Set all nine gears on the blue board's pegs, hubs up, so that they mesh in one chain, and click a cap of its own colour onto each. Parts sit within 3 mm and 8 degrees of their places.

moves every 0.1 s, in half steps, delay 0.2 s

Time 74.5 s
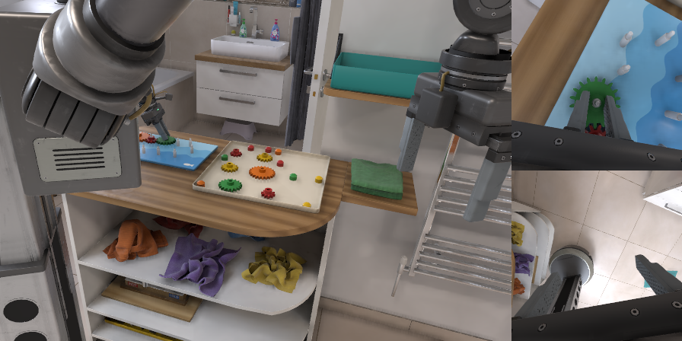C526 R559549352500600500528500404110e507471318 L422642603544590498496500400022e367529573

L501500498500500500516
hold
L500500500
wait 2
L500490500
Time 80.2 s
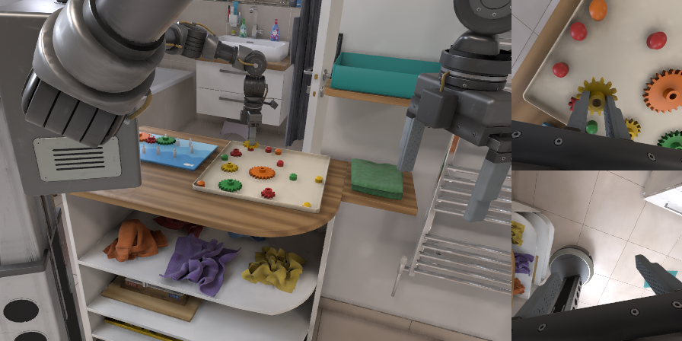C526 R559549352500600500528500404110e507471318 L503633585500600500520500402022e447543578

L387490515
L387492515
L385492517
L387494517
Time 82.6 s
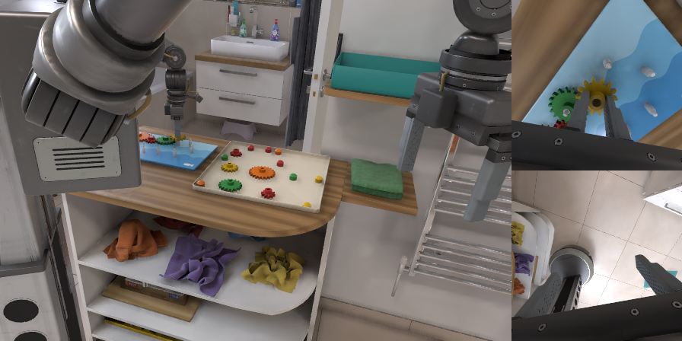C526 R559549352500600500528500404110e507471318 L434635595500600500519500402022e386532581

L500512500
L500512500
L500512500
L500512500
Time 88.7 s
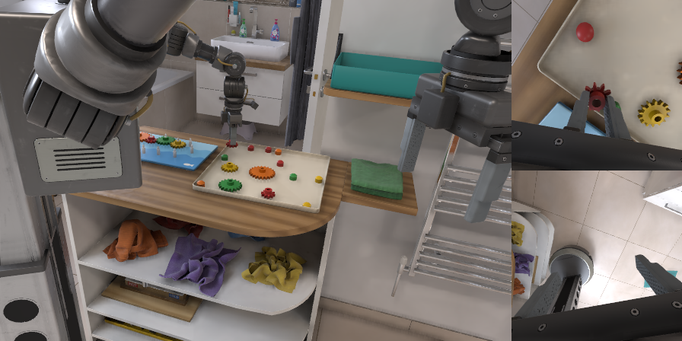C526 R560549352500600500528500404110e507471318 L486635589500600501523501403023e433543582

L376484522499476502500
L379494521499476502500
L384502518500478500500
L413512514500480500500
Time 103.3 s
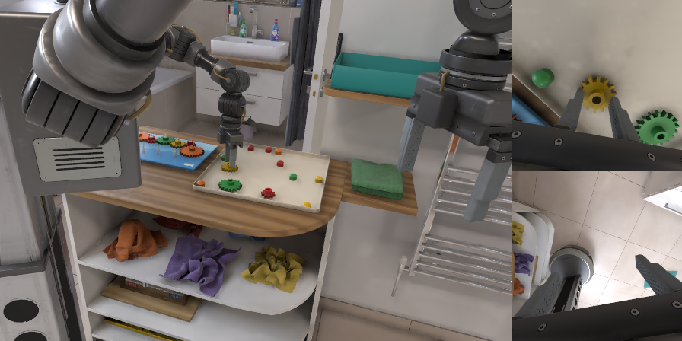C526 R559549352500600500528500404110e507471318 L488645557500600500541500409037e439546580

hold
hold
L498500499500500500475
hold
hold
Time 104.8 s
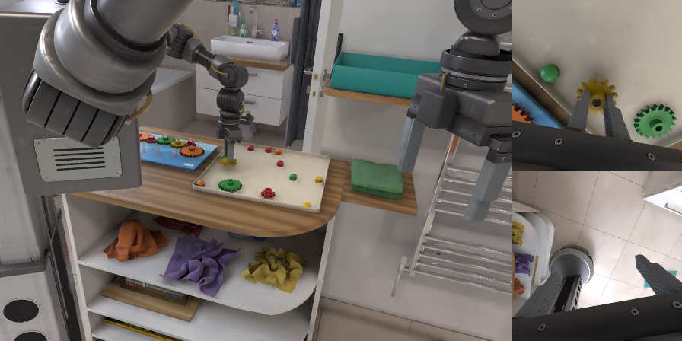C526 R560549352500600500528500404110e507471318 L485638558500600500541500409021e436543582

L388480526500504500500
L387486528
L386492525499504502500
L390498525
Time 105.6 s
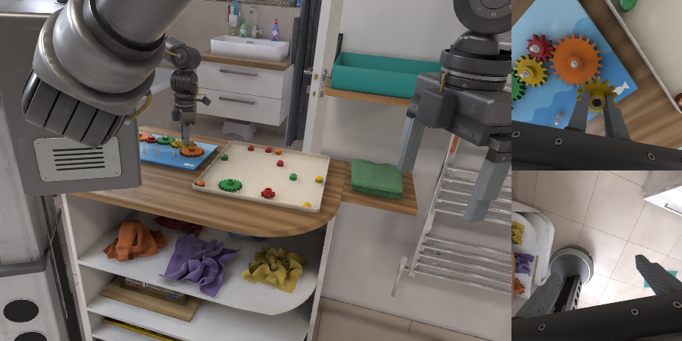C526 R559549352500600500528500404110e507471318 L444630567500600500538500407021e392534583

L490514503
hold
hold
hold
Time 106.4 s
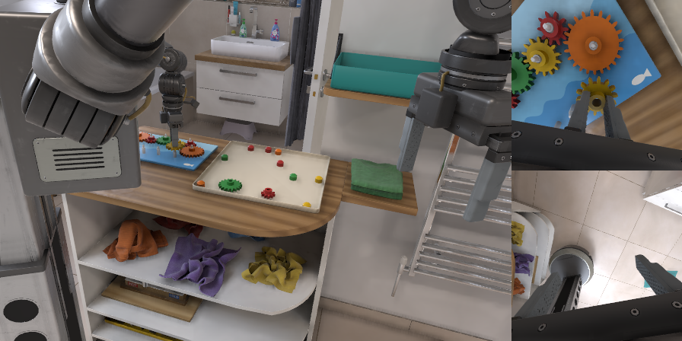C526 R559549352500600500528500404110e507471318 L436633569500600500537500407021e386532581

L498512499
L497514501
L500514500
L500512500
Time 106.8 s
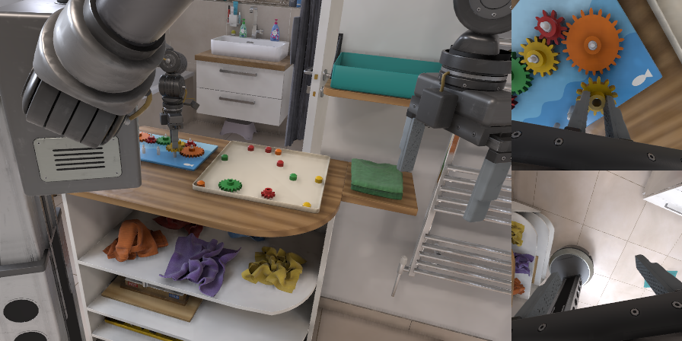C526 R560549352500600500528500404110e507471318 L436635569500600500537500407021e386532581

L500512500
L500512500
L500512500
L500512500
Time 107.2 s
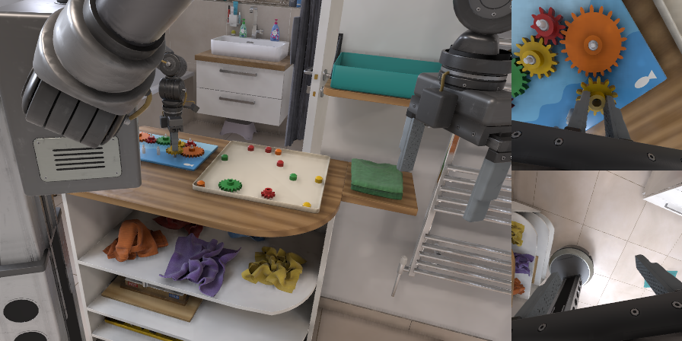C526 R560549352500600500528500404110e507471318 L436638569500600500537500407021e387533582

L500512500
L500512500
L500512500
L500512500
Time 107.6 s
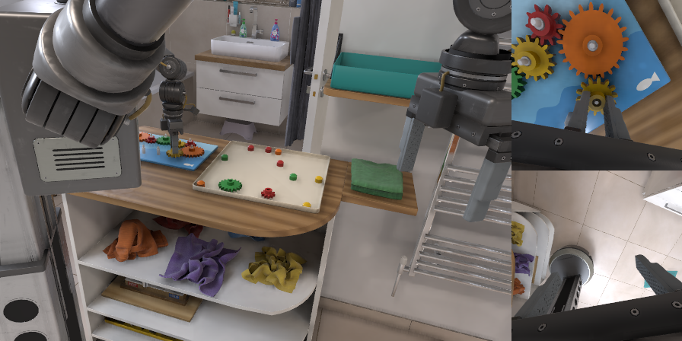C526 R559549352500600500528500404110e507471318 L436640569500600500537500407021e389534582

L500510500
hold
hold
hold
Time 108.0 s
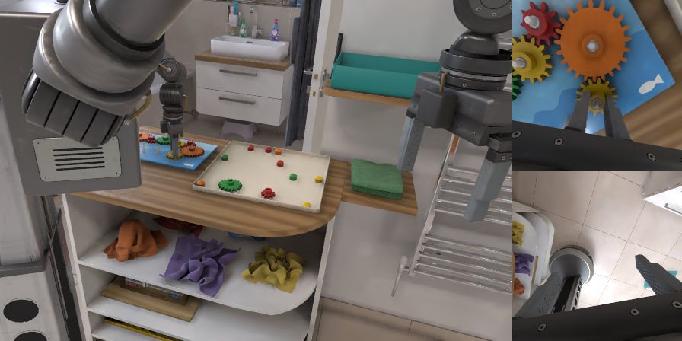C526 R559549352500600500528500404110e507471318 L436643569500600500537500407021e390535582

L500500500500500500516
hold
hold
hold
L501492498
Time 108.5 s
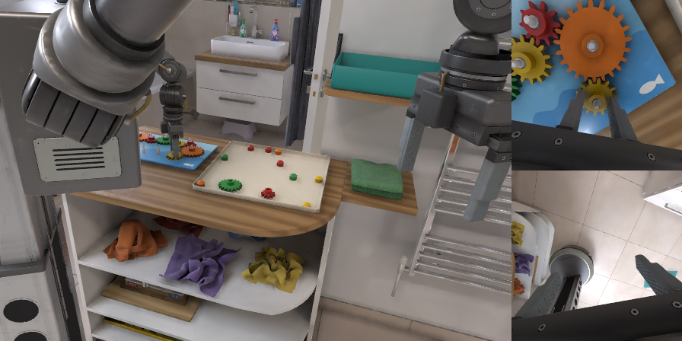C526 R559549352500600500528500404110e507471318 L436643569500600500537500407038e390535582

L501476498
L507456494
L525436479
L550434459
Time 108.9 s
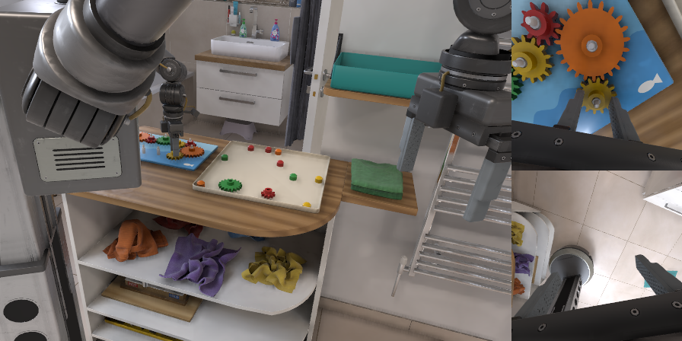C526 R560549352500600500528500404110e507471318 L436641569500600500537500407037e389534582

L574458438
L591486427e621524520
L600504422
L600508422
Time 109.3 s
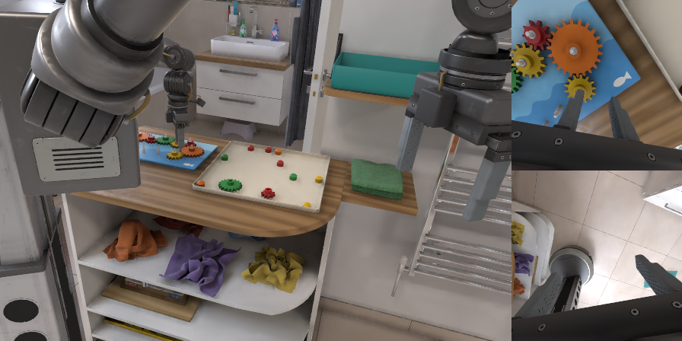C526 R559549352500600500528500404110e507471318 L444630562501600500537500407037e394534583

L594514420
L594516420
L595516418e652514465
L593518422e645504456
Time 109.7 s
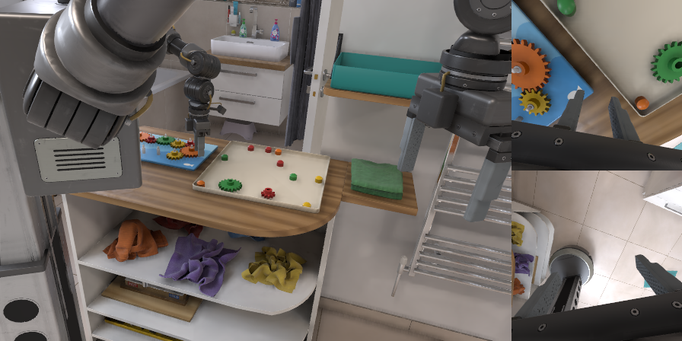C526 R560549352500600500528500404110e507471319 L464631547500600500537500407037e423539584

L592524426
L580530436
L554532454
L528528476
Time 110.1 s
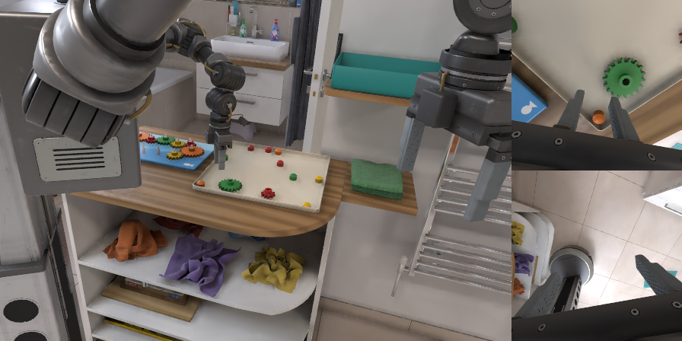C526 R560549352500600500528500404110e507471318 L482635531500600500537500407037e451542576

L510516491
hold
hold
hold
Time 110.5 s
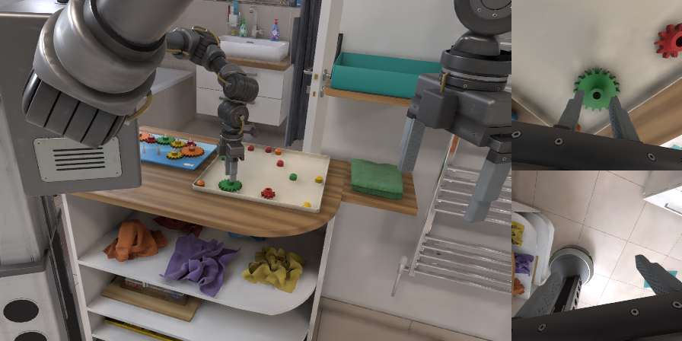C526 R560549352500600500528500404110e507471318 L490641525500600500537500407037e460547571

L500510500
L500520500
L499526502
L499524502
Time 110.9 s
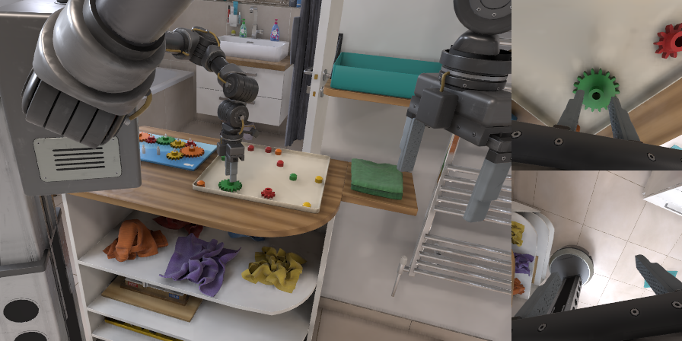C526 R560549352500600500528500404110e507471318 L490641525500600500537500407037e460547571

hold
hold
L501500498
hold
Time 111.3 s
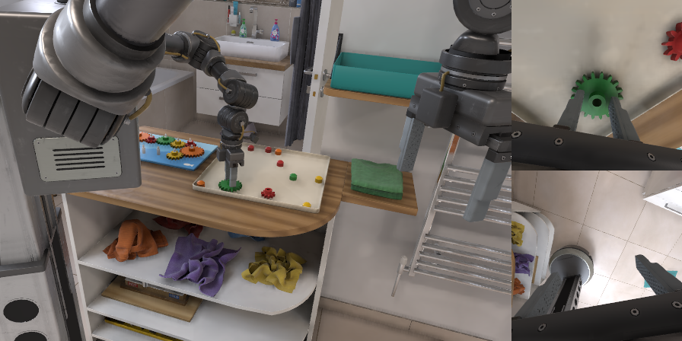C526 R560549352500600500528500404110e507471318 L490646525500600500537500407037e460550570

hold
L499500502500500500475
hold
hold
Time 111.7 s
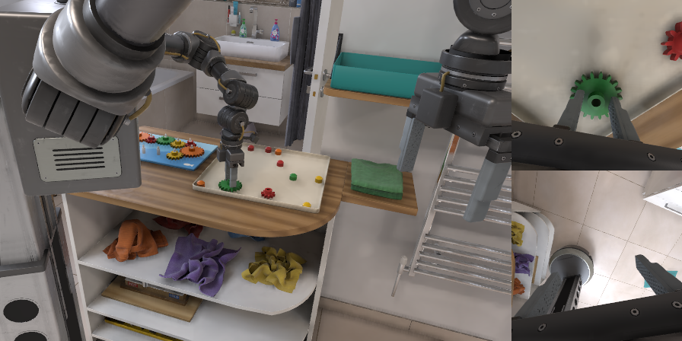C526 R560549352500600500528500404110e507471318 L490646525500600500537500407037e460550570

hold
hold
hold
L500490500
L500472500
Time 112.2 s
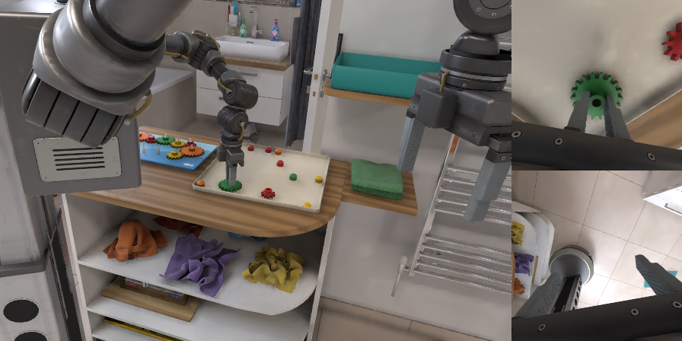C526 R560549352500600500528500404110e507471318 L490646525500600500537500407022e460550570

L486454508
L460440526
L432444545
L411460561500498500500
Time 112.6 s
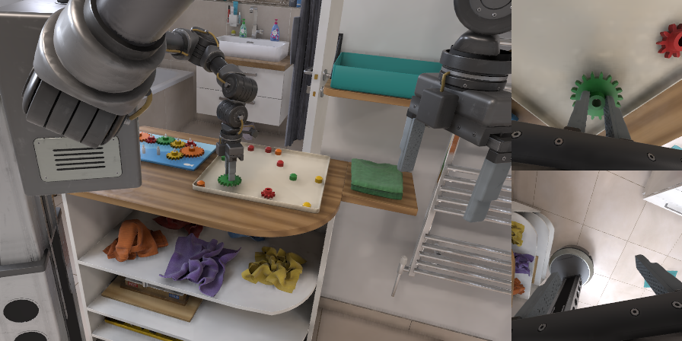C526 R560549352500600500528500404110e507471318 L489640526500600500536500407022e459547571

L399478569
L397486570499496502500e368478538
L397488570e361476529
L397488570
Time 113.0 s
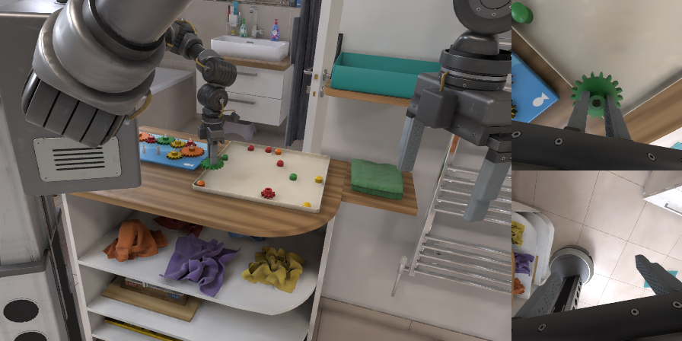C526 R559549352500600500528500404110e507471318 L471632538501600500537500407022e440541581

L397490570502498501500
L397492568502496501500
L397494570
L397496570500498500500
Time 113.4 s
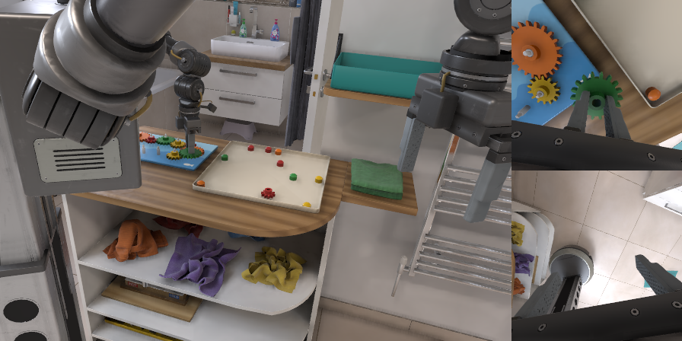C526 R560549352500600500528500404110e507471318 L451630552500600500539500408022e411537585

L397500568500498500500
L400504567500496500500
Re500498500 L417510556e410488462
L445518539
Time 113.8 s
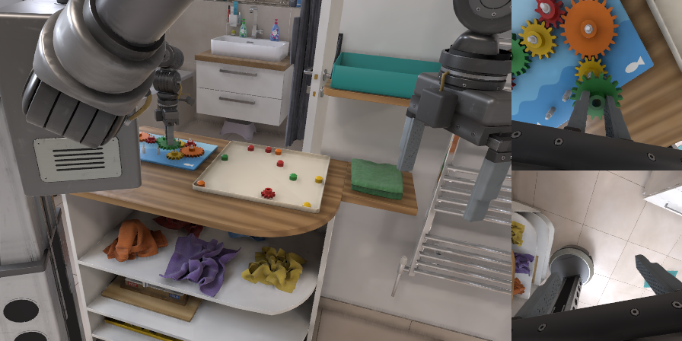C526 R559549352500600500528500404110e507471318 L431630565500600500541500409022e382532580

L473520520
L491512507502500501500
hold
hold
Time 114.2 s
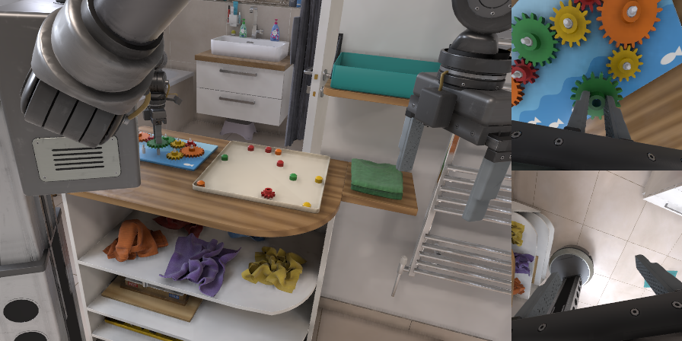C526 R559549352500600500528500404110e507471318 L420633572500600500542500409022e369531575

hold
L500500500
L500504500
L500508500
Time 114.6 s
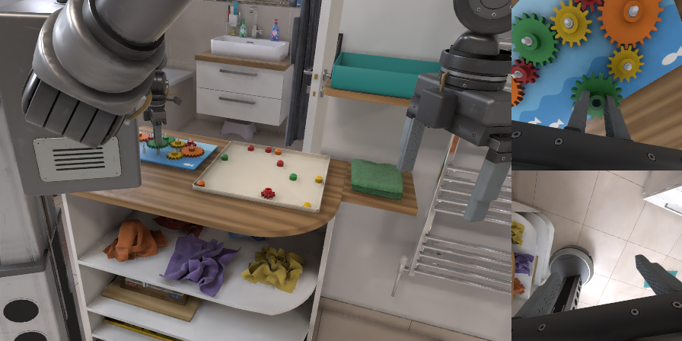C526 R559549352500600500528500404110e507471318 L420633572500600500542500409022e369531574

L500510500
L502512501
L500512500
L500512500
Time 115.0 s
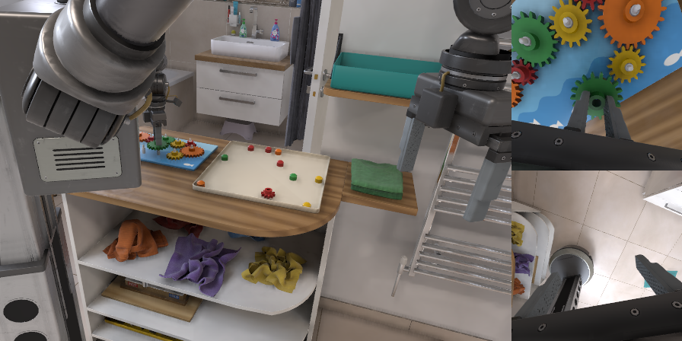C526 R560549352500600500528500404110e507471318 L420635572500600500542500409022e370531575

L500512500
L500512500
L500512500
L500512500
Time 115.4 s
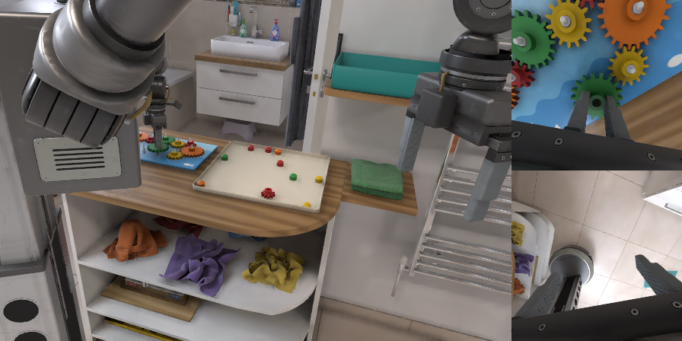C526 R559549352500600500528500404110e507471318 L421637572500600500542500409022e371531576

L498512499
L500512500
L500512500
L500512500
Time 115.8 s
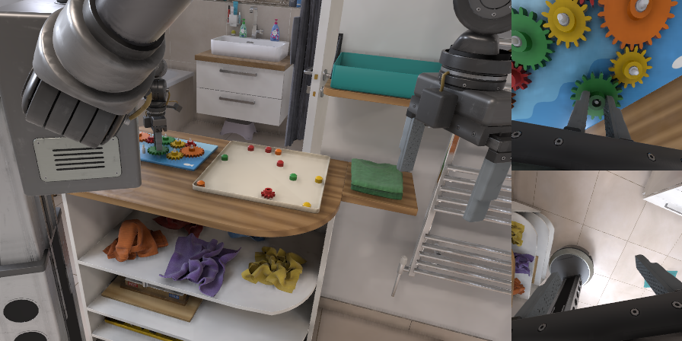C526 R559549352500600500528500404110e507471318 L420640572500600500542500409022e373532576

L500512500
L500510500
hold
hold
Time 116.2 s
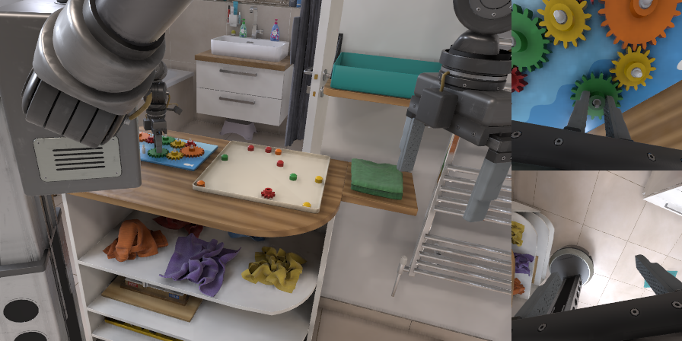C526 R559549352500600500528500404110e507471318 L420642572500600500542500409022e374532577

L500500500500500500516
hold
hold
hold
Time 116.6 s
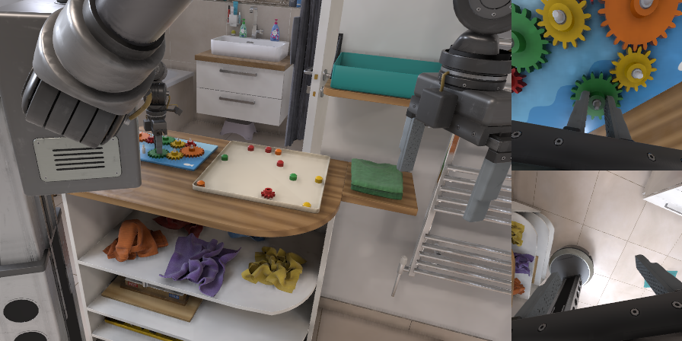C526 R559549352500600500528500404110e507471318 L421643572500600500542500409030e375532577

hold
L500488500
L501470498
L517448489
L536432477
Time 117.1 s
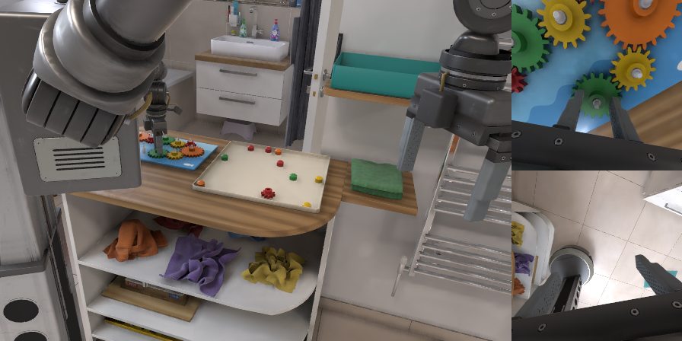C526 R560549352500600500528500404110e507471318 L421641572500600500542500409038e375532577

L566442461
L588468448
L603492441
L609502438
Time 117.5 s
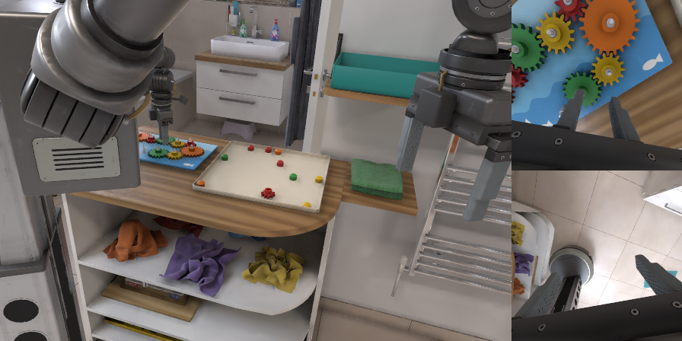C526 R559549352500600500528500404110e507471319 L429630567500600501542500409038e375531577

L606506439
L604506439e647514517
L605506437e650512505
L604506439
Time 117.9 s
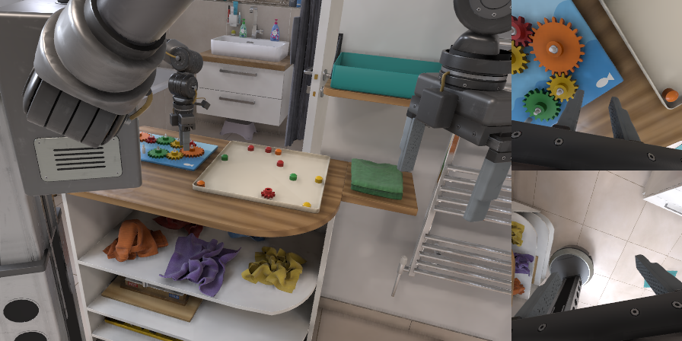C526 R560549352500600500528500404110e507471318 L450631555500600500542500409038e400535584

L605508437
L606508439
L607508438
L605510437
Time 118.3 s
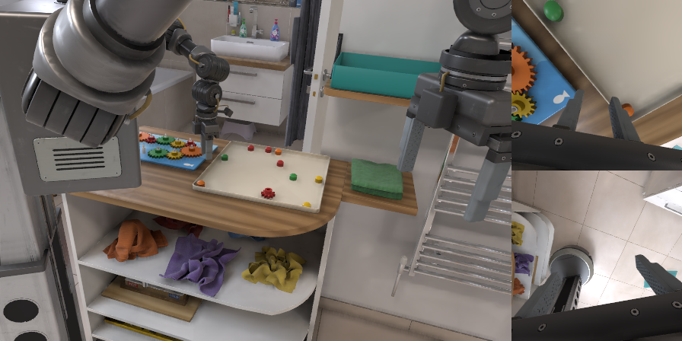C526 R560549352500600500528500404110e507471318 L471632543500600500542501409038e429538583

L604508439e614508451
L603508441e608506445
L603508441e602504440
L603510441
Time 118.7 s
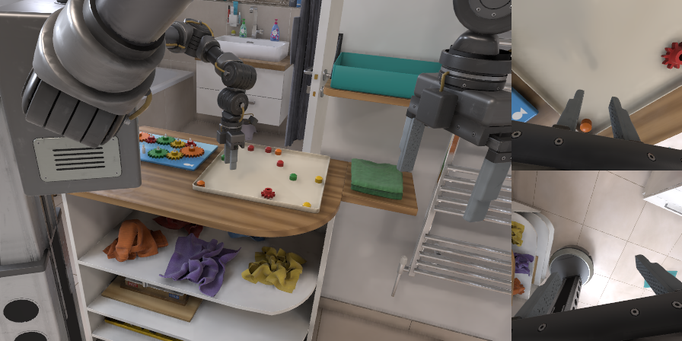C526 R559549352500600500528500404110e507471318 L492634531500600500542500409038e454541575

L602512440
L596518442
L577524454
L549528471
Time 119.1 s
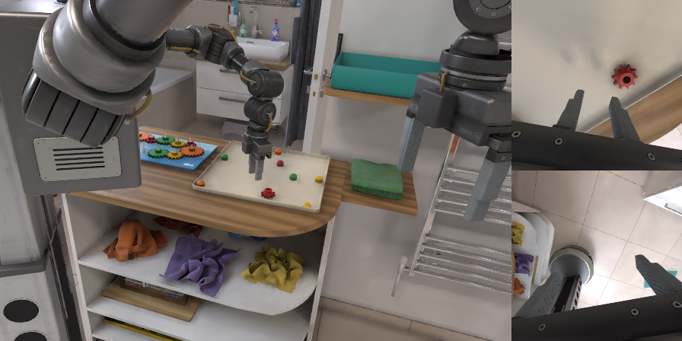C526 R560549352500600500528500404110e507471318 L512636519499600500542501409038e474542562

L521522489
L505510498
hold
hold
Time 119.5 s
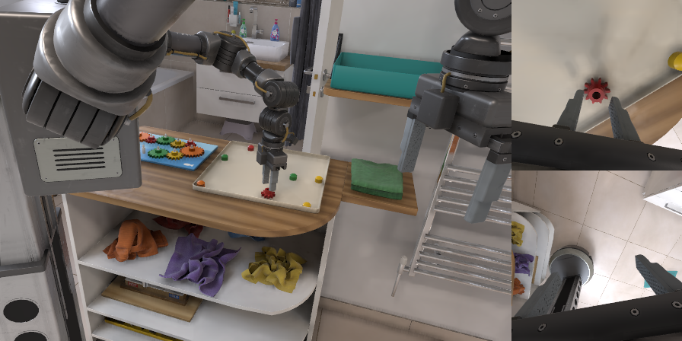C526 R560549352500600500528500404110e507471318 L521641514499600500542501409038e483546553

hold
L500510500
L500520500
L500526500
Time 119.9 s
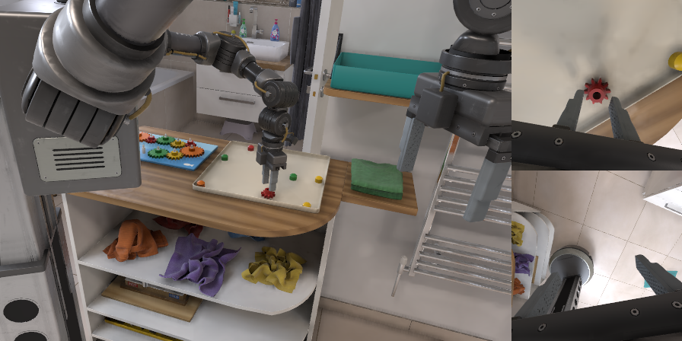C526 R560549352500600500528500404110e507471318 L521641514500600500542500409038e483546553

L502524501
L500516500
hold
hold
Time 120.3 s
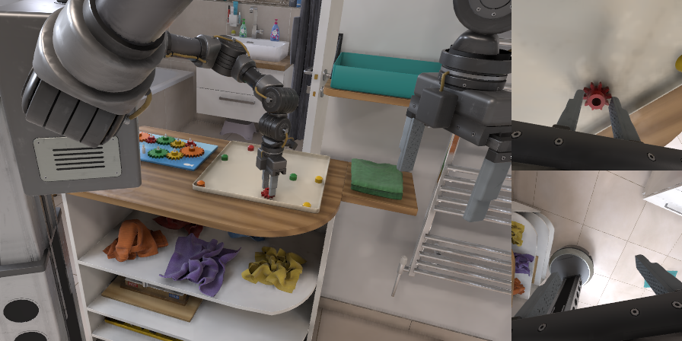C526 R559549352500600500528500404110e507471318 L521646514500600500542500409038e483549552

hold
hold
L500500500500500500474
hold
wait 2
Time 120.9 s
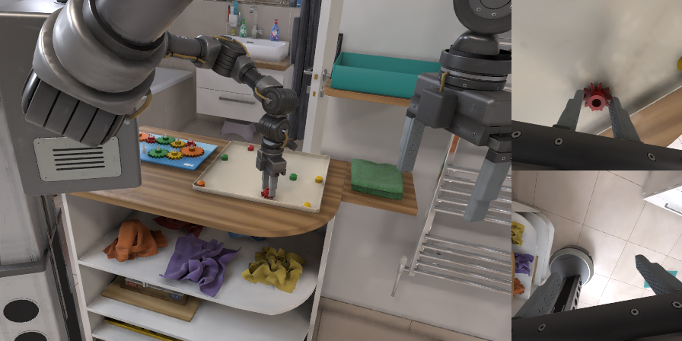C526 R559549352500600500528500404110e507471318 L521646514500600500542500409036e483550552

hold
hold
L500490500
L500474500
L486454508
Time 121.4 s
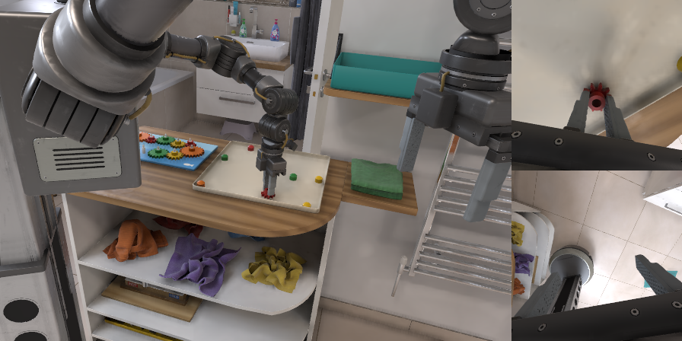C526 R560549352500600500528500404110e507471318 L521646514500600500542500409023e483550552

L460442521
L430448538e453450557
L409466549e437452566
L396482555e423468567
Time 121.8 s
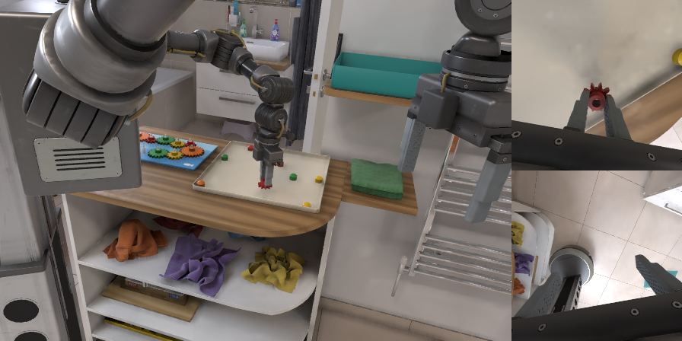C526 R560550352500600500528500404110e507471318 L517637516500600501542500409023e480545556

L392490555e410484569
L392492555e403490564
L392494555
L392492555499498502500
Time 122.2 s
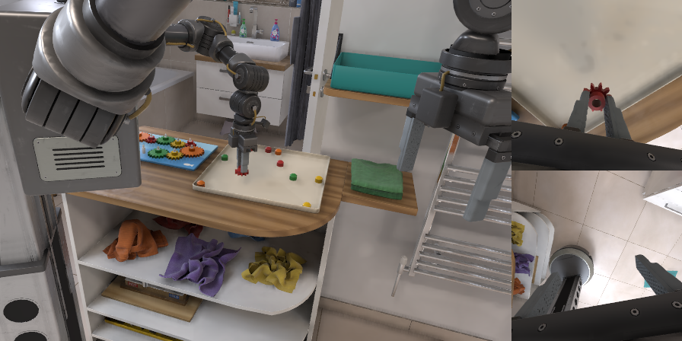C526 R559549352500600500528500404110e507471318 L496633527500600500542500409023e466538569

L391494557
L391494557
L392494555500500500500
L394494554
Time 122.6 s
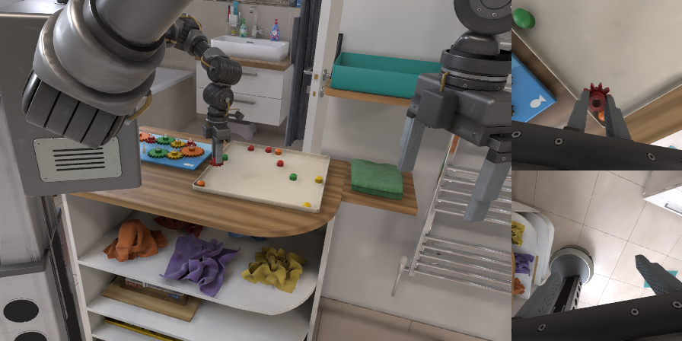C526 R560549352500600500528500404110e507471319 L475632538500600500543500410023e444537580

L393494556
L393494556
L391494557
L393496556
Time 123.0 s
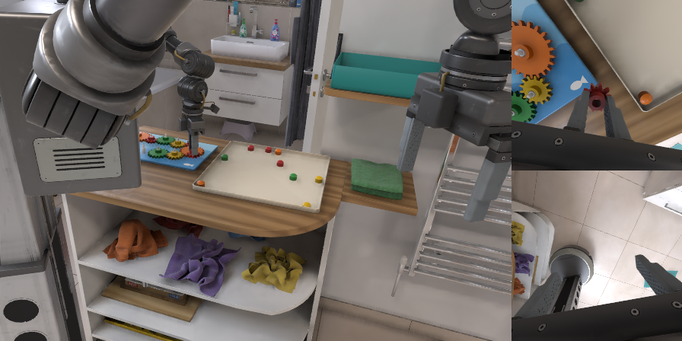C526 R560549352500600500528500404110e507471319 L454630549500600500543500410023e416536585

L393498556
L392498555
L393498556
L394500554e379488442
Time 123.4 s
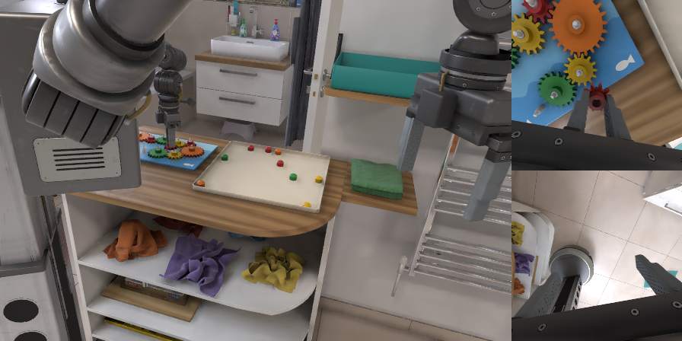C526 R559549352500600500528500404110e507471319 L432630560500600500543500410023e386534581

L399504554e394492441
L415512543e423496450
L445522528e459498474
L473522515
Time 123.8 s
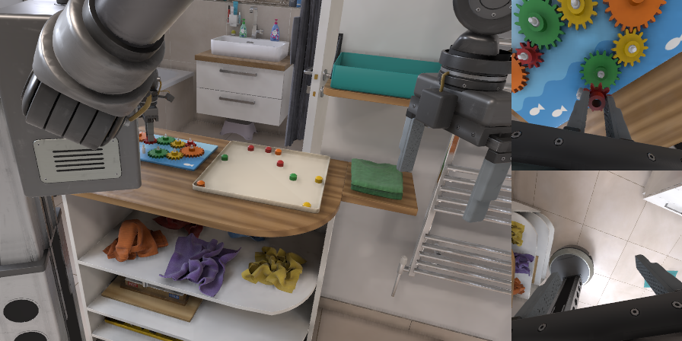C526 R559549352500600500528500404110e507471319 L412630571500600500543500410023e361531570

hold
L499502502
hold
hold
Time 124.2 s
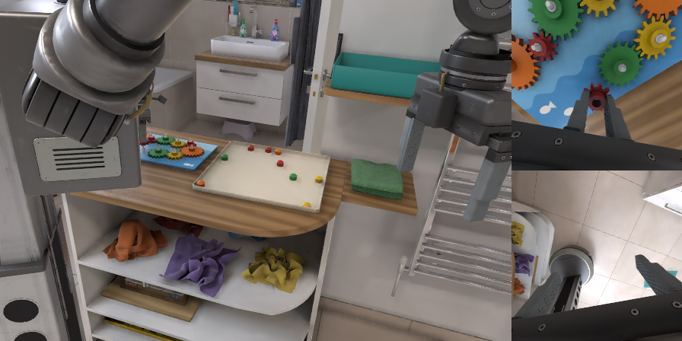C526 R560549352500600500528500404110e507471318 L407633574500600500543500410023e356531566

L500500500500498500500
L500504500
L500508500
L500512500
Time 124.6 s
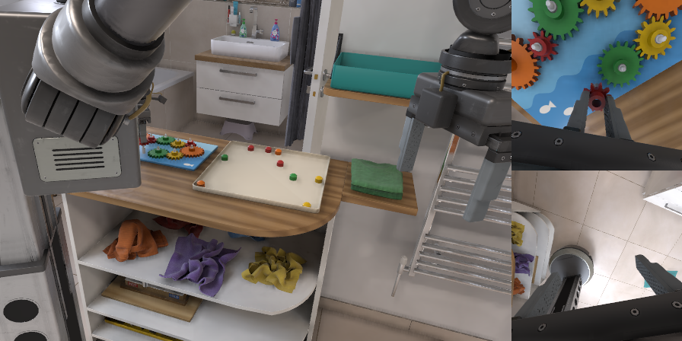C526 R559549352500600500528500404110e507471318 L407633574500600500543500410023e356531566

L500512500
L500512500
L500512500
L501512498
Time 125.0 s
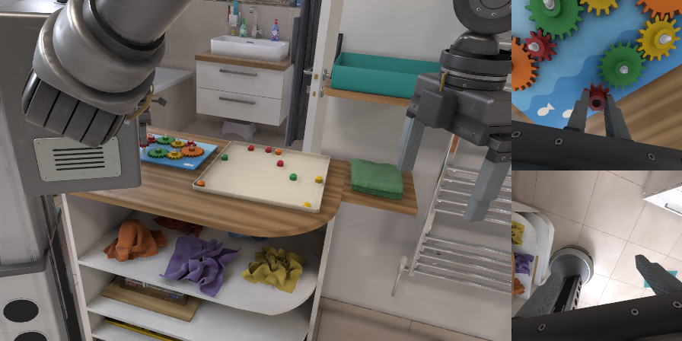C526 R559549352500600500528500404110e507471318 L406636574500600500544500410023e357531567

L500512500
L500512500
L500512500
L500512500
